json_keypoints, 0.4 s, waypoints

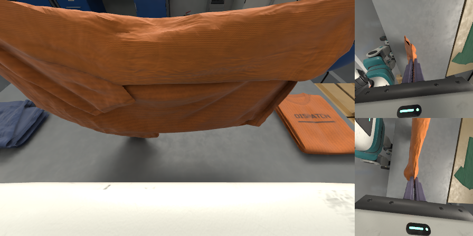R 350 -263 468, 15 28 -95, 99 1 16, 4. L 350 328 468, 15 -27 -95, 99 1 16, 4. Base. Head 0 56. Camera 141 0 518, 56 0 -83, 0 -100 0
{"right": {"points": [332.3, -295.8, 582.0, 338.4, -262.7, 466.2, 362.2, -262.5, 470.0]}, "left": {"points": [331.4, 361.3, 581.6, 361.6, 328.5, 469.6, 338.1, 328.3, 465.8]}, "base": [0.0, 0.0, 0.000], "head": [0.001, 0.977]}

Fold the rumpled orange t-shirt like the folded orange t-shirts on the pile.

{"right": {"points": [326.1, -299.5, 641.4, 337.6, -263.3, 527.1, 358.0, -262.8, 531.2]}, "left": {"points": [315.7, 363.9, 641.4, 349.1, 328.6, 531.2, 328.3, 328.2, 527.0]}, "base": [-0.1, 0.0, 0.000], "head": [0.001, 0.975]}
